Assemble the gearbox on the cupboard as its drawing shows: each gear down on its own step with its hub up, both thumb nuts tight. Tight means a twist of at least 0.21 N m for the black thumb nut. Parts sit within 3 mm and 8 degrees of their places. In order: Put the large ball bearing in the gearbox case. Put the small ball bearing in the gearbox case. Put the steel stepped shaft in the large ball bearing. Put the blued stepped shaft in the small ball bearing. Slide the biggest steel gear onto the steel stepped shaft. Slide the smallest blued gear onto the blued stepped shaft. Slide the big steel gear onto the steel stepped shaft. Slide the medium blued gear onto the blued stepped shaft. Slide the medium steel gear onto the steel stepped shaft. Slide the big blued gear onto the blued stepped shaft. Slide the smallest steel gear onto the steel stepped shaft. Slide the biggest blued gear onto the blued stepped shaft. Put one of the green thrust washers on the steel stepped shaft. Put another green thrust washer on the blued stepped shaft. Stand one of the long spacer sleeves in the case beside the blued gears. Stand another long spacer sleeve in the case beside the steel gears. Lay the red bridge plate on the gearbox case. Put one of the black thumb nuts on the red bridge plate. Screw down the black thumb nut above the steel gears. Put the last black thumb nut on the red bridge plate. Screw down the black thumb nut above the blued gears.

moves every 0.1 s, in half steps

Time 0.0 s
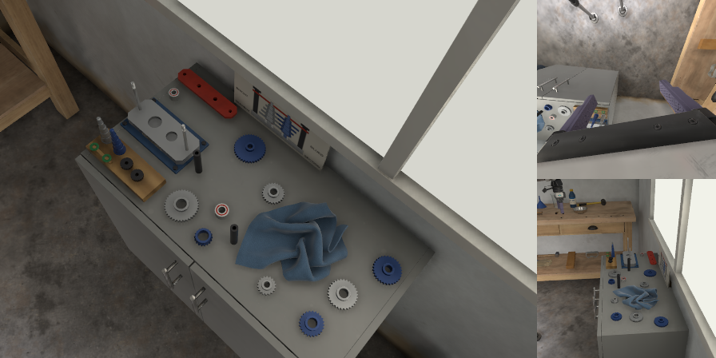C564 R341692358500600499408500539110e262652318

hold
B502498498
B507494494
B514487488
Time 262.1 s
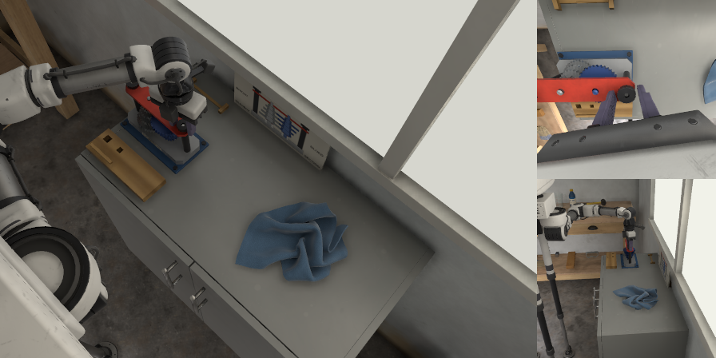C564 R469739397500600500591500459037e383685366

R500500500500386500500e503486500
R500500500500386500500
R500500500500386500500e500488500
R502498501500386500500
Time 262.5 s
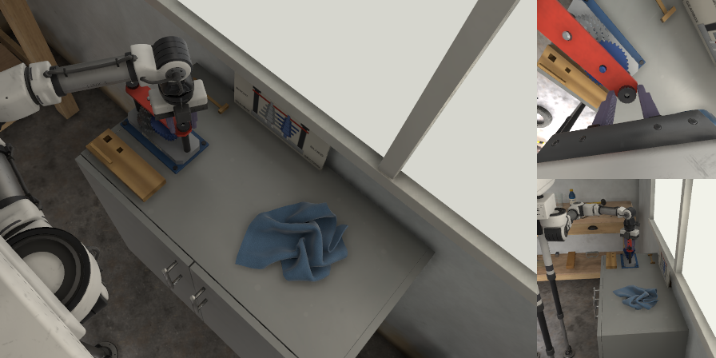C564 R469739397500600500592500539037e383683366

R500500500500386500500e500492500
R500502500500386500500
R500500500500386500500e498490499
R500500500501386498500
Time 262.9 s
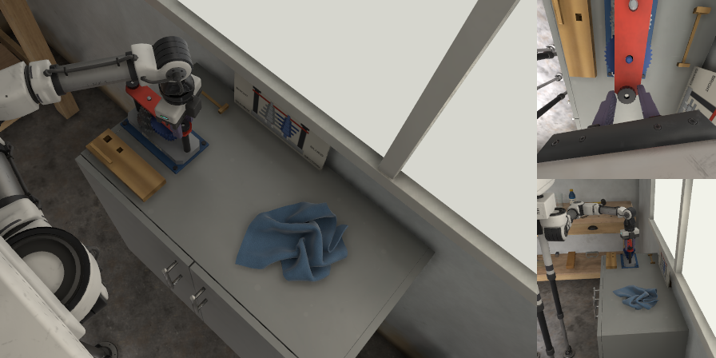C564 R469739397500600500534500594037e384682366

R500500500500386500500e498490499
R500498500500388500500
R500498500500388500500e500494500
R500500500500386500500e498490499
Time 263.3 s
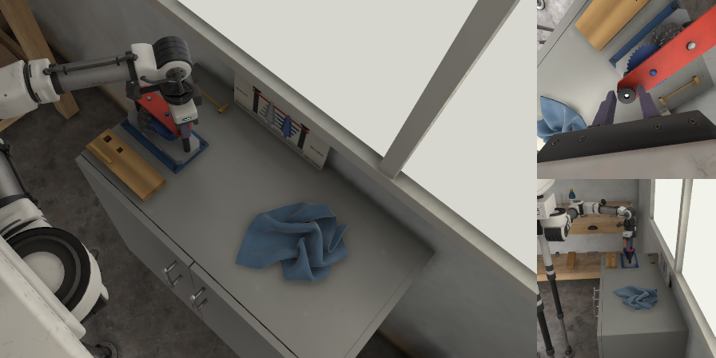C564 R469739397500600500454500589037e383680366

R500502500500386500500
R500500500500386500500
R500500500501386498500e497490497
R500500500501386498500
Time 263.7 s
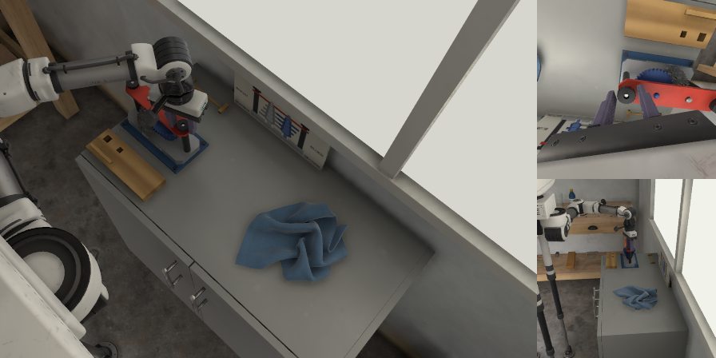C564 R469739397500600500404500527037e383678365

R500500500500386500500
R500500500498386499500e498494499
R500500500498386499500
R500500500500386500500e503484500
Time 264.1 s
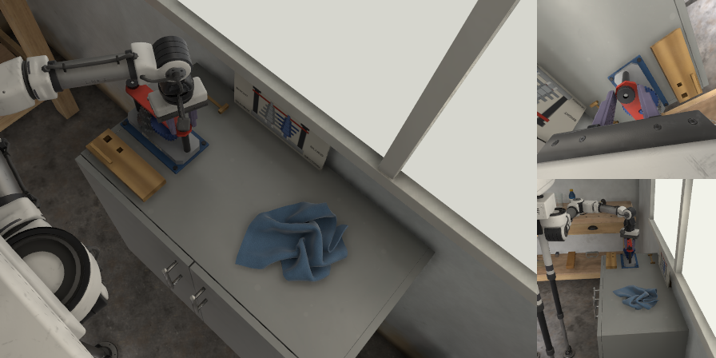C564 R469739397500600499415499447037e383677365

R501500498500388500500
R500500500501388498500e500484497
R500500500501386498500
R500500500500394500500
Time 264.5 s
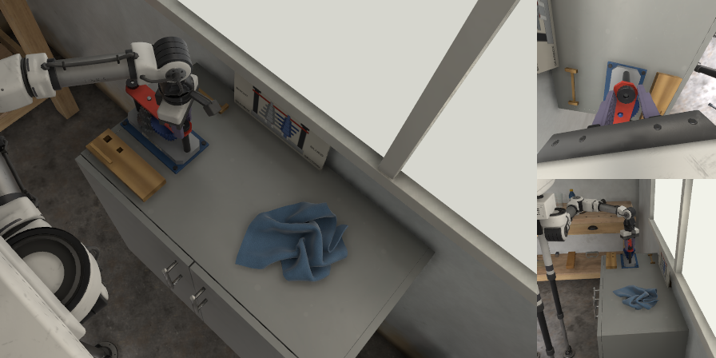C564 R469739397500600500471500404037e384674365

R500500500500432500500
R500500500500474500500
hold
R500500500500500500482
hold
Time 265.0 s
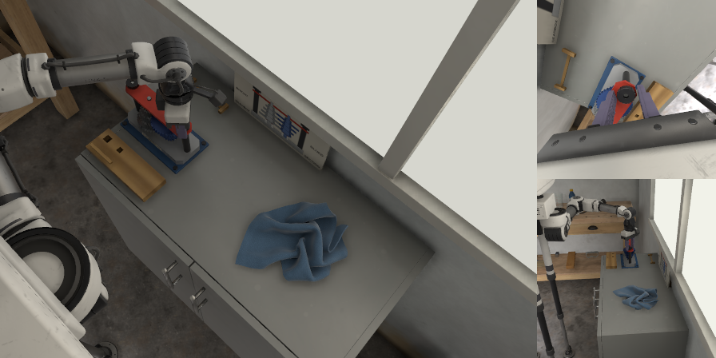C564 R469739397500600500501500400037e384674365

hold
hold
hold
hold
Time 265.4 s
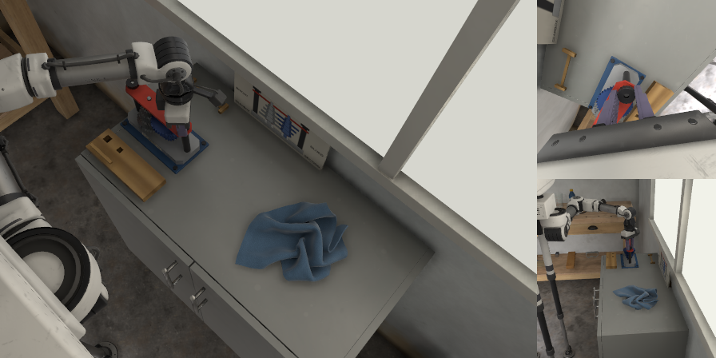C564 R469739397500600500501500400027e384674365

R500500500500508500500
R500500500500546500500e500500500
R500500500500588500500
R500500500500608500500e502508501
